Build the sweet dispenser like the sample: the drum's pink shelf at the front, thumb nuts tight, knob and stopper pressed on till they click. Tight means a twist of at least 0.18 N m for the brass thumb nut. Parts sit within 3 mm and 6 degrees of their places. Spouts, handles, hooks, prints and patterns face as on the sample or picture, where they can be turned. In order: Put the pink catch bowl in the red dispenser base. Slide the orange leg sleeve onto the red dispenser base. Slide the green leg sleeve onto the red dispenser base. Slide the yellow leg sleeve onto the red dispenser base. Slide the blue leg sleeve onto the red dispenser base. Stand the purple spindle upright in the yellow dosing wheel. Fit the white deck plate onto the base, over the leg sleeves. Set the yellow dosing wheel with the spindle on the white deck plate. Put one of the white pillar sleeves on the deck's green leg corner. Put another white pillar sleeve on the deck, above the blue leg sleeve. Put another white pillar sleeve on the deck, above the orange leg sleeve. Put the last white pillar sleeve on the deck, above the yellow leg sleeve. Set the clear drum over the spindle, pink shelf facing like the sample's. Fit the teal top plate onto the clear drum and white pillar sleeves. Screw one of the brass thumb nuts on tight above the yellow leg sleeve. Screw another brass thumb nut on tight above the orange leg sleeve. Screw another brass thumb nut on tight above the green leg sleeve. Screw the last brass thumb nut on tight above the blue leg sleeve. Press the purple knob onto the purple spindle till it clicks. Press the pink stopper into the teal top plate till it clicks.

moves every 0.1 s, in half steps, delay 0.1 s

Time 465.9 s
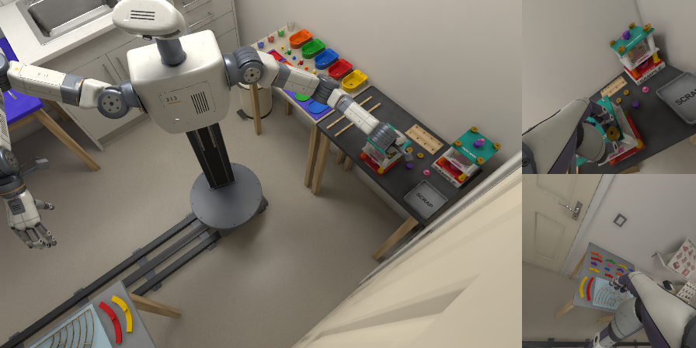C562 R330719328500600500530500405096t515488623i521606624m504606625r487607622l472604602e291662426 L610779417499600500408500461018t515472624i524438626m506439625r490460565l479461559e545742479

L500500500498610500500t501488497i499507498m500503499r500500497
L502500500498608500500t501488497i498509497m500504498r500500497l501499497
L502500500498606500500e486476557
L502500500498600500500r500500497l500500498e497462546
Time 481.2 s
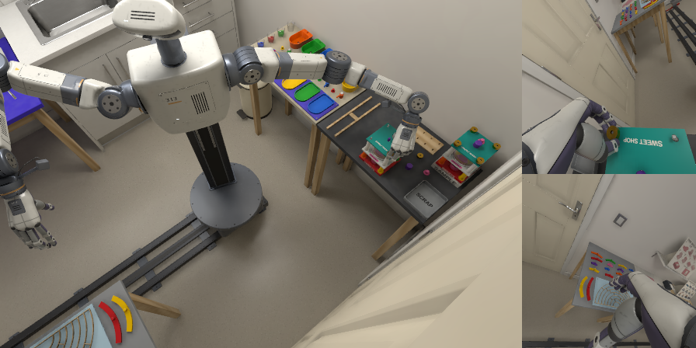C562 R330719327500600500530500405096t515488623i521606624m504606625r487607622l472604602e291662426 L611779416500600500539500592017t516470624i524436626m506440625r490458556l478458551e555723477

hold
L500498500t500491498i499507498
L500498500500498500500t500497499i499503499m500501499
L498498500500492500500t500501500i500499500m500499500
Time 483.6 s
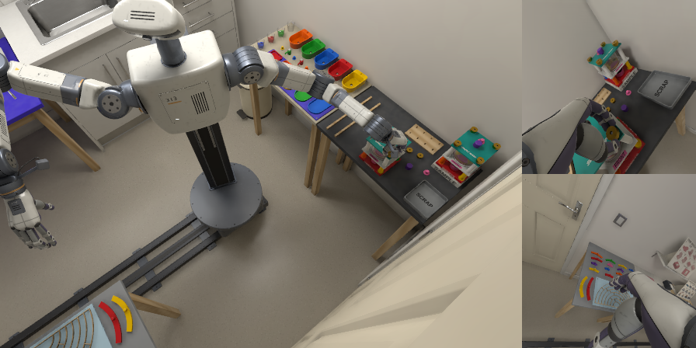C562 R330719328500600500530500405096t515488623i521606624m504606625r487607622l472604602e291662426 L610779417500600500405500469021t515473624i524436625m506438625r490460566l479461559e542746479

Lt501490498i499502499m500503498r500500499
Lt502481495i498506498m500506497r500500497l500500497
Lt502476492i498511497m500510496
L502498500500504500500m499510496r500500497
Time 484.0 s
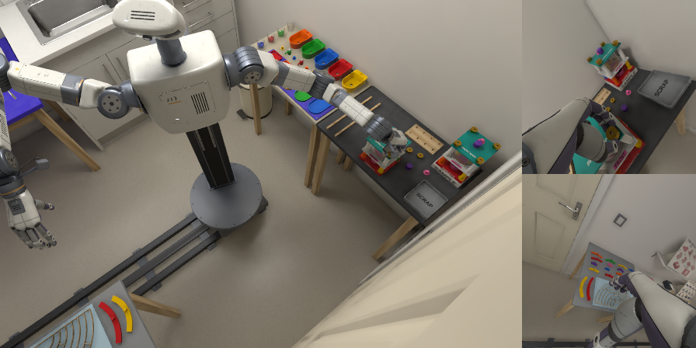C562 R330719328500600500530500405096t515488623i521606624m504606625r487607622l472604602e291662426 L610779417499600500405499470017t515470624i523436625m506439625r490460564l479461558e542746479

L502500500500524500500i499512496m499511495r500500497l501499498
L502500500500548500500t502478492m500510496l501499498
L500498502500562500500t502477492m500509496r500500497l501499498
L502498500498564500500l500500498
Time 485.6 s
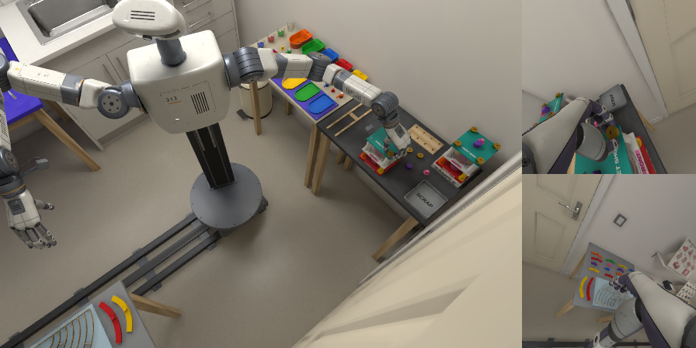C562 R330719328500600500530500405096t515488623i521606624m504606625r487607622l472604602e291662426 L611779417499600500442500581016t517469624i524437625m505440624r490457556l478459551e541737495

L500498498500564500500
L500500498500564500500
L500500498500564500500t497478492m500508497
L500498498500562500500
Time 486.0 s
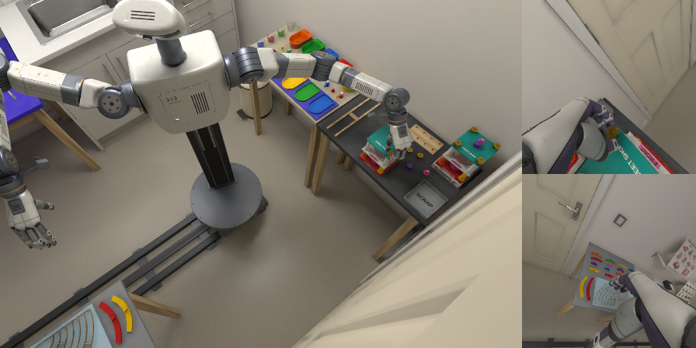C562 R330719328500600500530500405096t515488623i521606624m504606625r487607622l472604602e291662426 L611779417499600500479500598015t518469624i524437625m505440624r490457556l478459551e546733490

L500498498500538500500
Lt494478492
hold
L498498500500502498500
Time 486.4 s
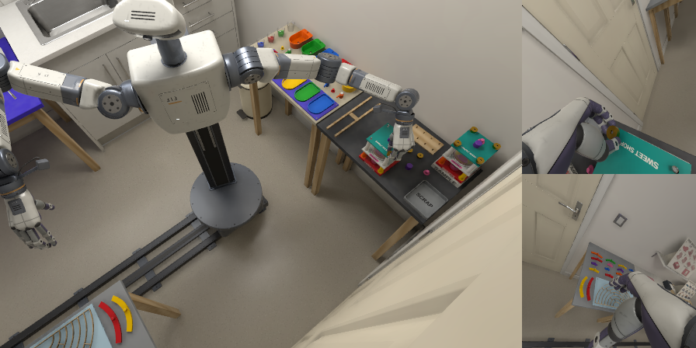C562 R330719328500600500530500405096t515488623i521606624m504606625r487607622l472604602e291662426 L611779417499600500502500600015t519469624i524437625m505441624r490457556l478459551e548732486

hold
Lt492478492m501507497
hold
hold
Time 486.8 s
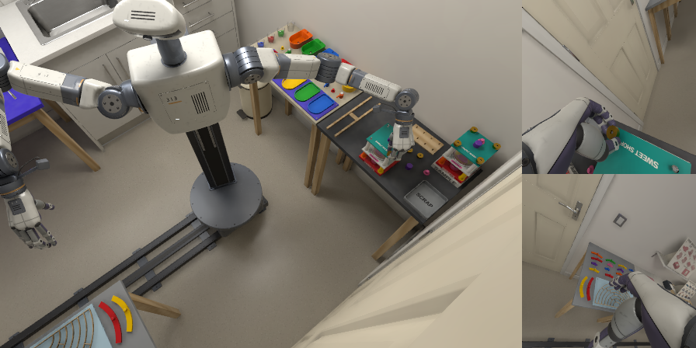C562 R330719328500600500530500405096t515488623i521606624m504606625r487607622l472604602e291662426 L611779417500600500502500600015t518469624i524437625m505441625r490457556l478459551e548732487

L500500500500498500500
L500502500500496500500t493483494i498508497m500506497
Lt497494498i499503499m500502499
L502502500500498502500t500501500i500499500m500499500
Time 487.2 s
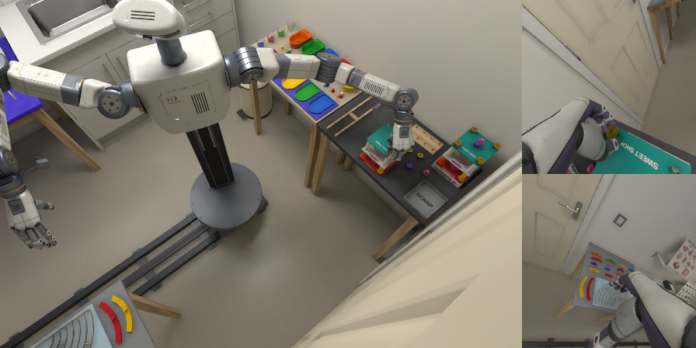C562 R330719328500600500530500405096t515488623i521606624m504606625r487607622l472604602e291662426 L611779417500600500500500600016t518469624i524436625m505440625r490457556l478459551e548732487

L502502500t500503500i500497500m500497500
Lt500505500i500495500m500495500
Lt498507500i500492500m500488500r500502504l500501502
Lt497506500i500494500m501490500r500501503l501502505
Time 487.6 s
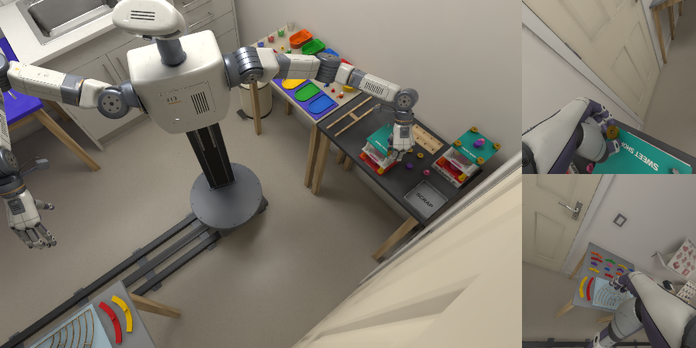C562 R330719328500600500530500405096t515488623i521606624m504606625r487607622l472604602e291662426 L611779417499600500499500600025t518474624i524432625m505436625r490457556l478459551e548732487

Lt497503500i500498500m501494500r500502507l500501504
L500498500m501499501r500501504
L500484500r500500504l500500502
L500464500t500502500i500498500m500498500r500500502
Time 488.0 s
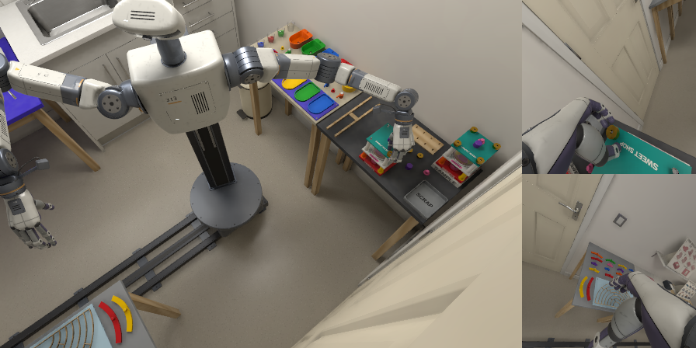C562 R330719328500600500530500405096t515488623i521606624m504606625r487607622l472604602e291662426 L611779417499600500499500600035t515478624i524428625m506428625r490459562l478460556e548732487

L506452509500492498500i500498501m500498500r500500502l501500502
L513454519500480500500r500500502
L523474535500470500500r500500502l501500502
L535496547500466500500
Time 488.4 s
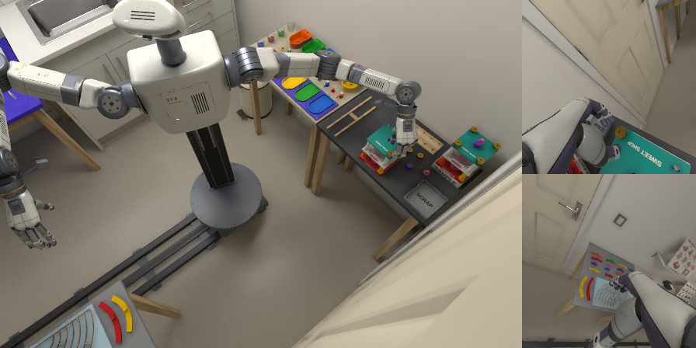C562 R330719328500600500530500405096t515488623i521606624m504606625r487607622l472604602e291662426 L613770420500600500489500599039t515480624i524426626m506426625r490459565l478460558e547730490

L541510556500462500500r500501501
L540510554500462500500l500501501
L538510554500464500500e490500519
L538508554502464500500
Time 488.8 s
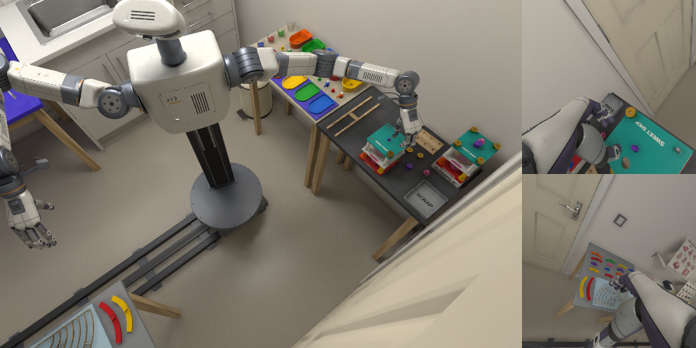C562 R330719328500600500530500405096t515488623i521606624m504606625r487607622l472604602e291662426 L622771431499600499462500593039t515480624i524426626m506426625r490460566l479461560e545732494

L538508554502462500500
L538510554500462500500
L538512554500462500500
L538512554502462500500
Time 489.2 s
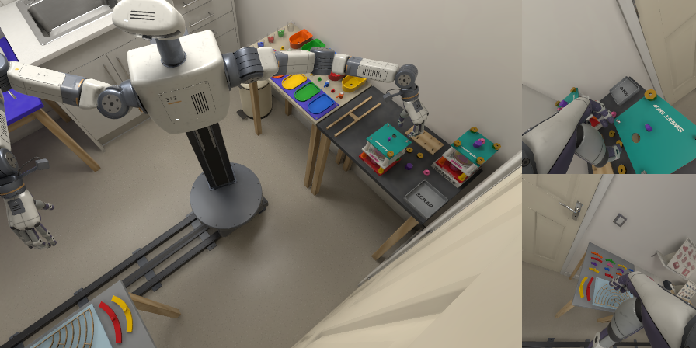C562 R330719328500600500530500405096t515488623i521606624m504606625r487607622l472604602e291662426 L630773443499600499438500578039t515480624i524426626m506426625r490460566l478461560e543732496

L538512552502462500500
L538516552501462498500
L535532547501462498500
L528554538500464500500
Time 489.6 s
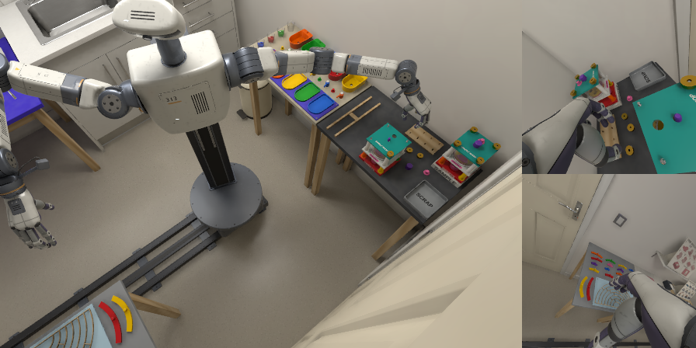C562 R330719328500600500530500405096t515488623i521606624m504606625r487607622l472604602e291662426 L639776455500600500418500557039t515480624i524426626m506426625r490460566l478461560e543732497

L518578524500468500500
L509596510502474500500
L503598503502478500500
L500586500500484498500
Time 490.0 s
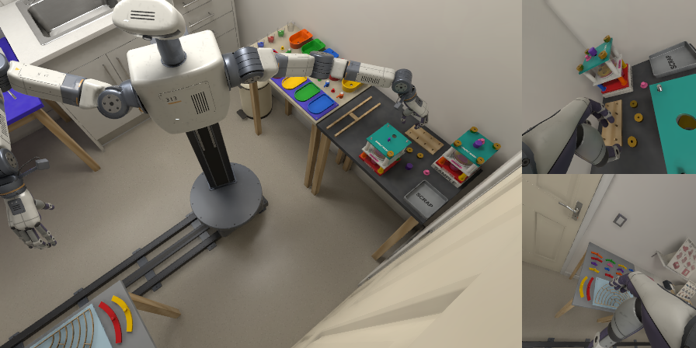C562 R330719328500600500530500405096t515488623i521606624m504606625r487607622l472604602e291662426 L642794459499600500407499537039t515480624i524426626m506426625r490460566l478461560e542738492

L498566500500488498500
L498544500500492500500
L500520500500496500500
hold
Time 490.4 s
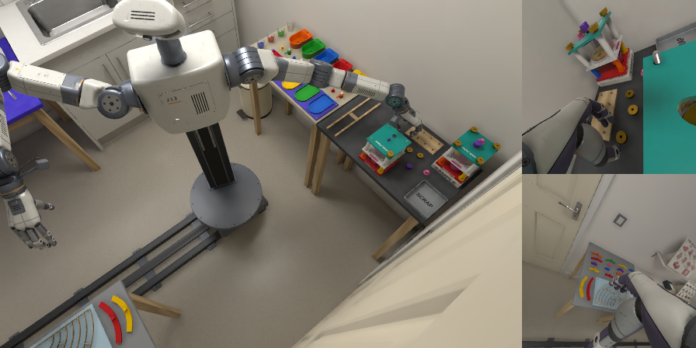C562 R330719328500600500530500405096t515488623i521606624m504606625r487607622l472604602e291662426 L642807459499600500404500529039t515480624i524426626m506426625r490460566l478461560e542742488

L500500500
hold
L500500500
L500510500
L500522500
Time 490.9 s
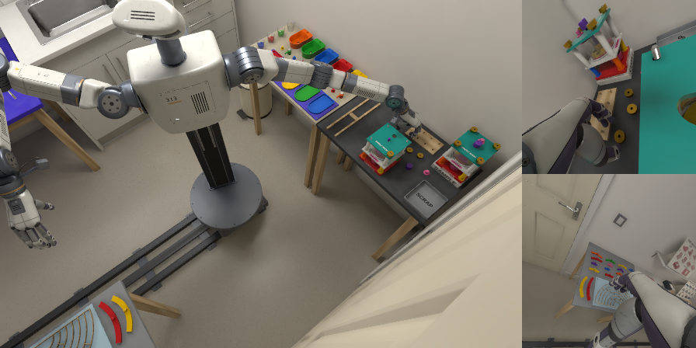C562 R330719328500600500530500405096t515488623i521606624m504606625r487607622l472604602e291662426 L642809459500600500404500529039t515480624i524426626m506426625r490460566l478461560e542742488

L498532499502498500500
L500532498t500497500i500505500m500504500
L500526500t500495500i500506500m500505500
L500514500i500507500m500505500
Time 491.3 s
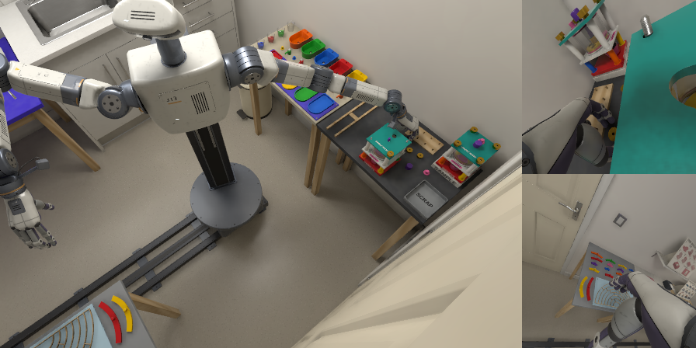C562 R330719328500600500530500405096t515488623i521606624m504606625r487607622l472604602e291662426 L642814459500600501404500528033t515478624i524430626m506429625r490460566l478461560e542744484

L500508500t500496500i500507500m500505500
L500504500t500496500i500507500m500505500
Li500507500m500505500
Lt499496500i500507499m500505500
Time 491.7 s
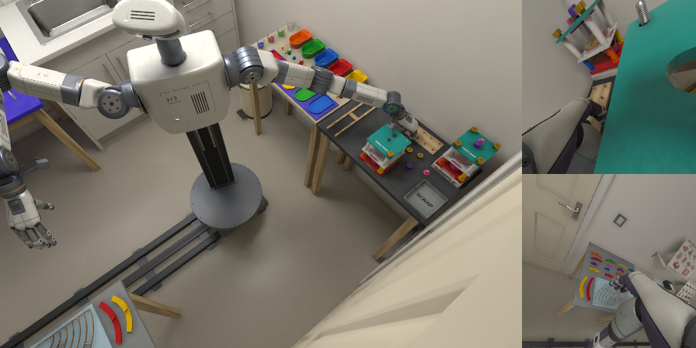C562 R330719328500600500530500405096t515488623i521606624m504606625r487607622l472604602e291662426 L642815459500600501404500528022t515474624i524438626m506435625r490460566l478461560e542744483

Lt500501500i499501499m500505500
Li499500499m500506500
Lt501495499i499504499m500501499
Lt501488498i499507499m500502498r500500498l501499498
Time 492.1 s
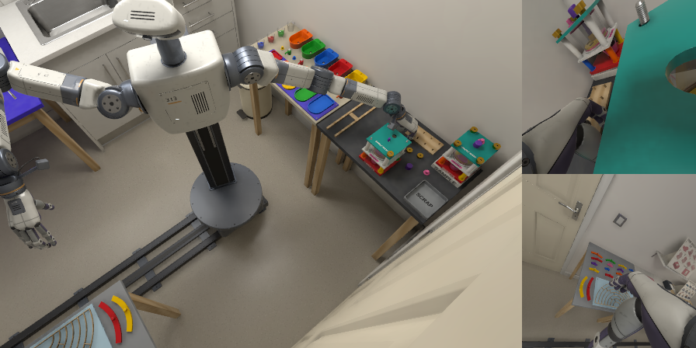C562 R330719328500600500530500405096t515488623i521606624m504606625r487607622l472604602e291662426 L642815459500600501404500528020t515475625i524439625m506440626r490460566l478461560e542744483

Lr500500497
Lr500500497l501500497
Lt501489498i499507498m500504499r500500497l501500497
Lt501489497r500500497
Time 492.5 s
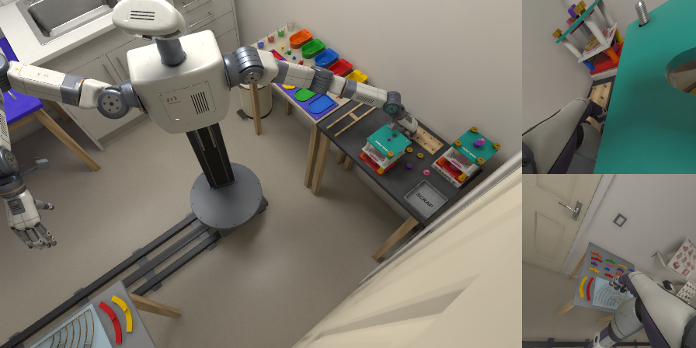C562 R330719328500600500530500405096t515488623i521606624m504606625r487607622l472604602e291662426 L642815459500600501404500528019t515473625i524440626m507439625r490460563l479461556e542744483

Lr500500497l500500498
Lt501488497m499504498r500500497l500500498
L500486500l500500498
L500468500i499508497r500499497l500499498
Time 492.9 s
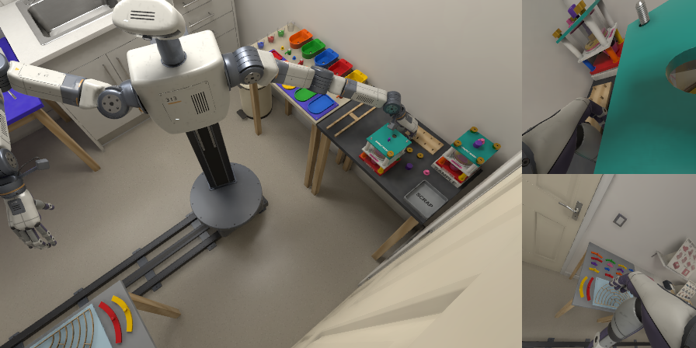C562 R330719328500600500530500405096t515488623i521606624m504606625r487607622l472604602e291662426 L642815459500600501404499528018t514473624i524440626m506439625r490460560l479460554e542744484

L493444498500496498500t502488497l500499498e493480547
L483426492500490500500i498508497r500499498e487478557
L476414487498486500500t502487496m500505498r500499499l500499499e485480553
L472406486498482500500t503486496i498509497r500499499l500499499
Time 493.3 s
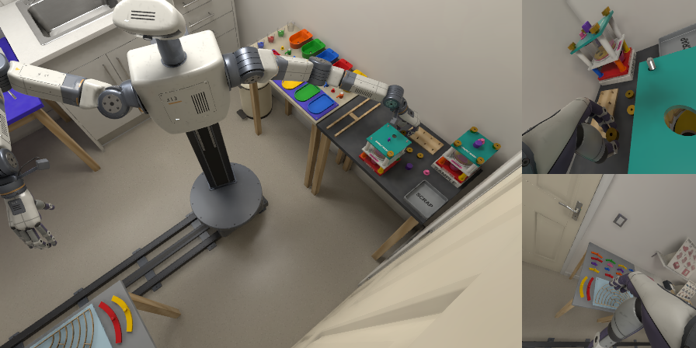C562 R330719328500600500530500405096t515488623i521606624m504606625r487607622l472604602e291662426 L639800458500600500402500522018t514473624i524440626m506439625r490459557l478459552e540740495

L469404485500480500500r500499499
L469406483500480502500r500499499
L462412479500480502500t502486497r499499499
L450422473500478500500
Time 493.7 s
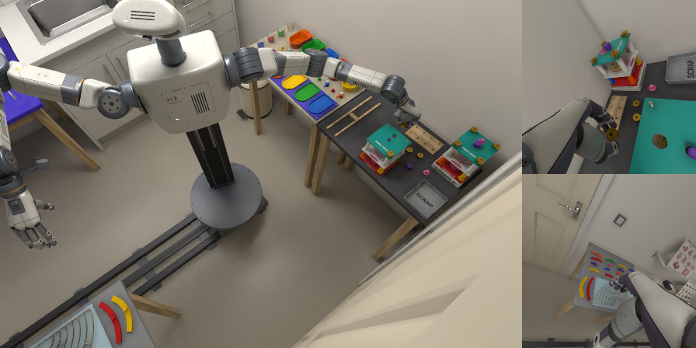C562 R330719328500600500530500405096t515488623i521606624m504606625r487607622l472604602e291662426 L631779454501600500400501507018t514473624i524440626m506439625r490458556l478458551e537737501

L432446468500478502500
L418472461500480502500
L410490455500480502500e483516506
L410500453499480502500e486514503
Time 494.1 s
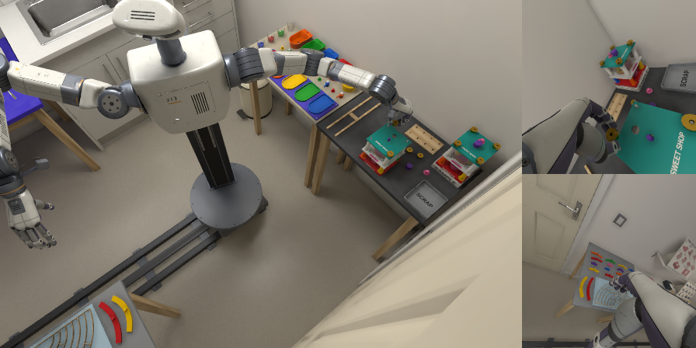C562 R330719328500600500530500405096t515488623i521606624m504606625r487607622l472604602e291662426 L615771446501600501400501491018t514473624i524440626m506439625r489458556l478458551e534740504

L412504454499482502500e491514498
L419504458500484502500
L438508468500488502500
L457512478500492502500
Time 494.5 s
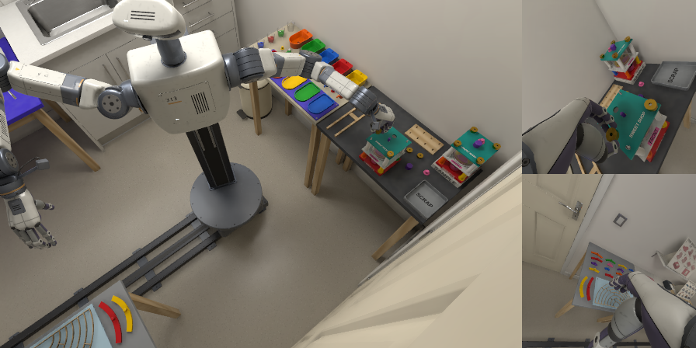C562 R330719328500600500530500405096t515488623i521606624m504606625r487607622l472604602e291662426 L598771438501600500402501479018t514473624i524440626m506439625r489458556l478458551e532743503

L478510487
L493504496499498502500
L500502500
hold
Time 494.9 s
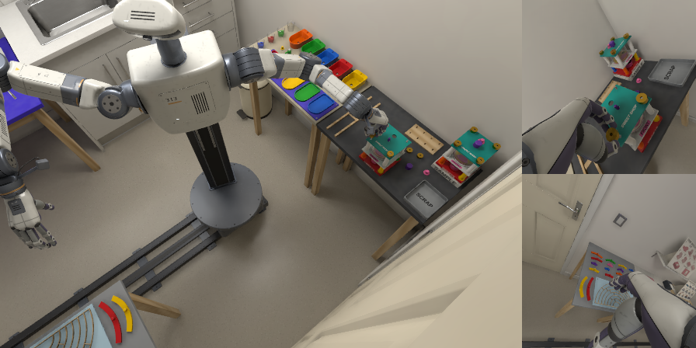C562 R330719328500600500530500405096t515488623i521606624m504606625r487607622l472604602e291662426 L595773436500600500403500477018t514473624i524440626m506439625r489458556l478458551e531744502

hold
L502502500
L506506500
L504510501
L502510500
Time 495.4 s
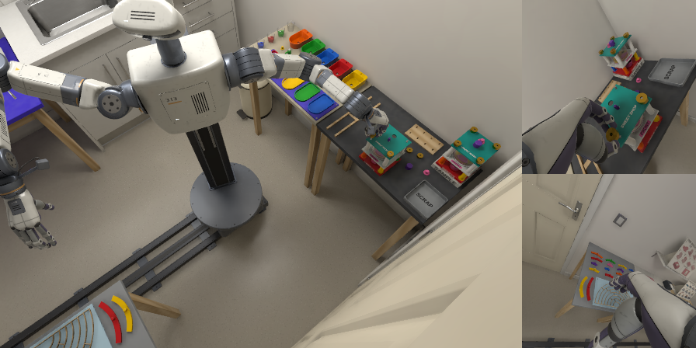C562 R330719328500600500530500405096t515488623i521606624m504606625r487607622l472604602e291662426 L596774437500600500403500477018t514473624i524440626m506439625r489458556l478458551e531744502

L500510500t503486497i498510497m500504499r500499500
L500510500
L500510500
L500510500
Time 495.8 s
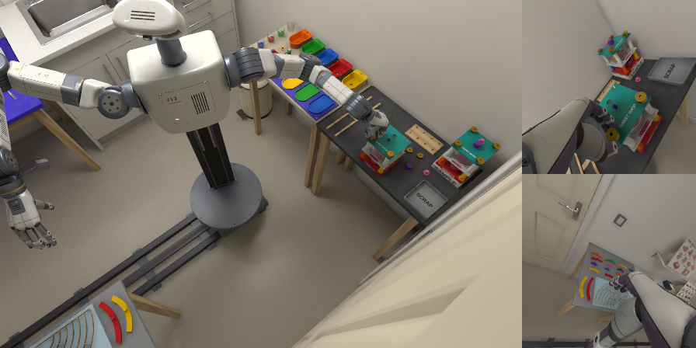C562 R330719328500600500530500405096t515488623i521606624m504606625r487607622l472604602e291662426 L596776436500600500403500477018t515473625i525440626m506439626r490457556l478458551e531745502

L500512500
L500512500
hold
L500506502500500502500
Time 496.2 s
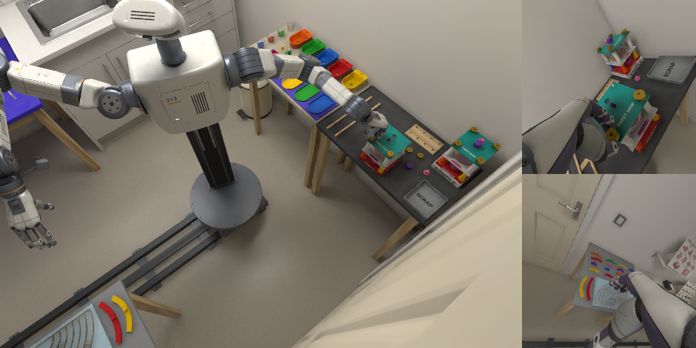C562 R330719328500600500530500405096t515488623i521606624m504606625r487607622l472604602e291662426 L596778436500600500403500477018t515473625i524441626m506439625r490457556l478458551e530746502

L502502500500500500500
L500500500500500500500
hold
hold
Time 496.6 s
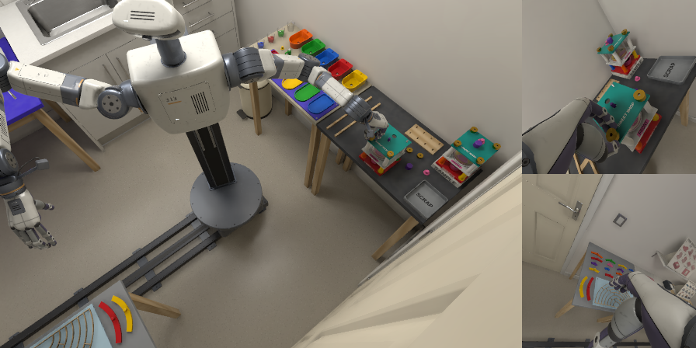C562 R330719328500600500530500405096t515488623i521606624m504606625r487607622l472604602e291662426 L596778436500600500403500477018t515473625i524441626m506439625r490457556l478458551e530746502

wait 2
L500502500500520502500
L500502500500542502500
L500502500500568500500
L500502500500586500500t503486496m500502499
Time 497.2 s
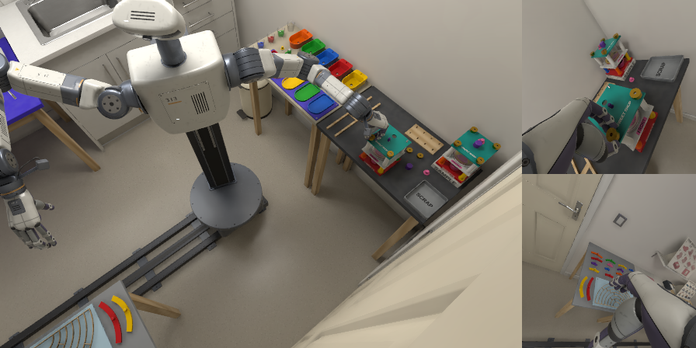C562 R330719328500600500530500405096t515488623i521606624m504606625r487607622l472604602e291662426 L596778436499600500400499506018t515473625i524441626m506440625r490457556l478458551e527744507

L500502500500594500500e479466549
L500502500498596500500
L500502498498592500500
L500502500498592500500
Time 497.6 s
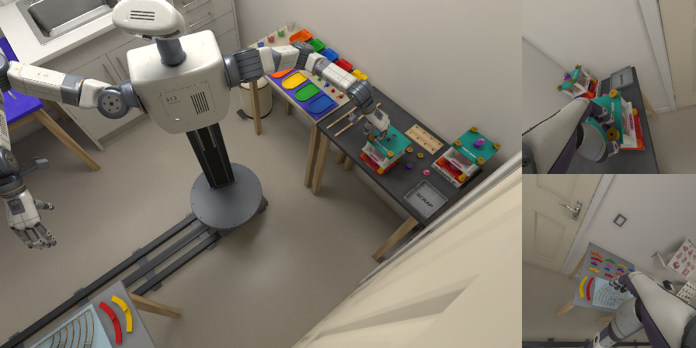C562 R330719328500600500530500405096t515488623i521606624m504606625r487607622l472604602e291662426 L596778436499600501422499562018t516473625i525440626m506439625r490457556l478458551e526736515

L498502500498592500500t501487497
L498502500498596500500e529506468
L498502500500596500500
L498502500500596500500
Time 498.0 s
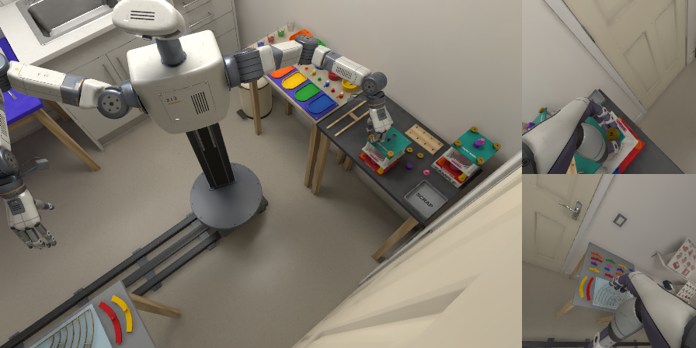C562 R330719328500600500530500405096t515488623i521606624m504606625r487607622l472604602e291662426 L595778436499600500480500598018t516473625i525440626m506439625r490457556l478458551e532734510

L500502500500596500500
L500502500500596500500
L500502502500580500500
L500502502500556500500
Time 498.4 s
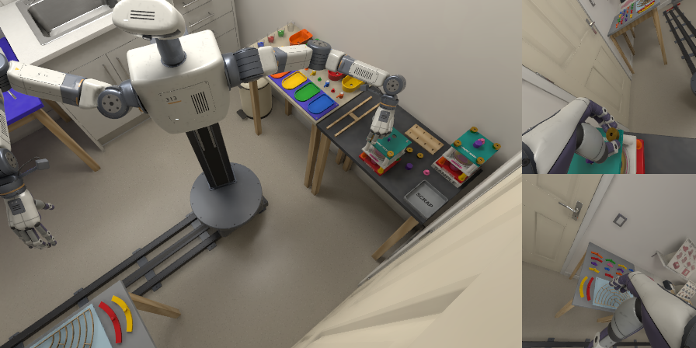C562 R330719328500600500530500405096t515488623i521606624m504606625r487607622l472604602e291662426 L595778436500600500548500588018t515473625i525440626m506439625r490457556l478458551e544727499

L500500502500532500500
hold
hold
L504502499500496500500t501490497i498508497
